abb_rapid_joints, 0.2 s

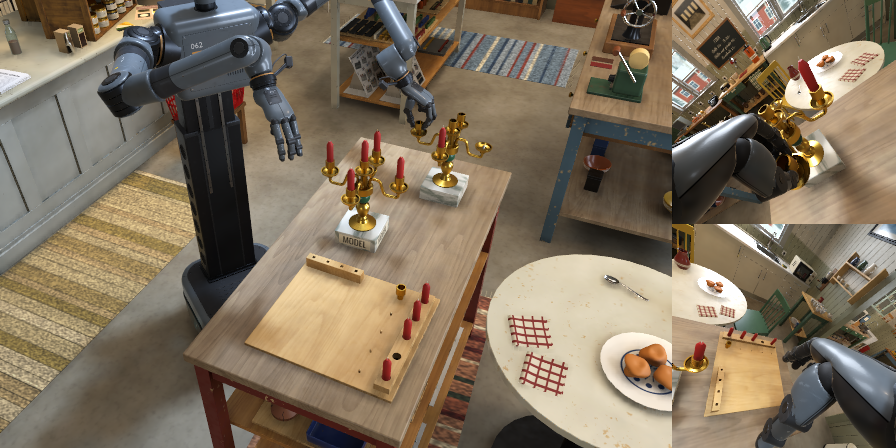R joints 79 45 -47 90 -123 91 -127, 607 -25 424, 0 0 -100, 100 0 0, 96, tips 17 -13 122, 29 106 123, 6 107 125, -18 107 121. L joints 37 120 -63 111 -113 38 -108, 445 519 238, 2 2 -100, -76 -65 -3, 18, tips 20 -29 123, 25 -65 124, 6 -62 124, -13 -40 64. Torso joints 796. Base. Camera 1781 -551 1205, -67 39 -63, 50 87 0
T_ROB_R: MoveAbsJ [79.0,44.7,-47.4,89.6,-123.0,91.2,-127.2], vmax, fine, tool0;
T_ROB_R: g_MoveTo 96.0;
T_ROB_R: Set_thumb [16.9,-12.7,121.9];
T_ROB_R: Set_index [29.1,106.0,123.5];
T_ROB_R: Set_middle [5.6,107.0,124.6];
T_ROB_R: Set_ring [-18.0,106.8,121.1];
T_ROB_L: MoveAbsJ [37.0,120.0,-63.4,111.4,-113.2,38.0,-108.5], vmax, fine, tool0;
T_ROB_L: g_MoveTo 17.8;
T_ROB_L: Set_thumb [19.7,-29.3,122.8];
T_ROB_L: Set_index [25.2,-65.1,124.4];
T_ROB_L: Set_middle [5.6,-62.1,123.5];
T_ROB_L: Set_ring [-13.2,-40.2,64.0];
Set_torso [795.6];
Set_base [0.0,0.0,0.0];

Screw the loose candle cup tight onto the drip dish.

T_ROB_R: MoveAbsJ [78.9,44.9,-47.3,89.7,-122.9,91.1,-127.2], vmax, fine, tool0;
T_ROB_R: Set_thumb [16.8,-12.7,121.9];
T_ROB_L: MoveAbsJ [35.2,122.3,-65.7,109.6,-103.4,26.0,-127.9], vmax, fine, tool0;
T_ROB_L: g_MoveTo 2.6;
T_ROB_L: Set_thumb [17.1,-42.8,118.8];
T_ROB_L: Set_index [24.1,-54.8,121.6];
T_ROB_L: Set_middle [5.6,-56.3,121.1];
T_ROB_L: Set_ring [-13.2,-40.3,61.0];
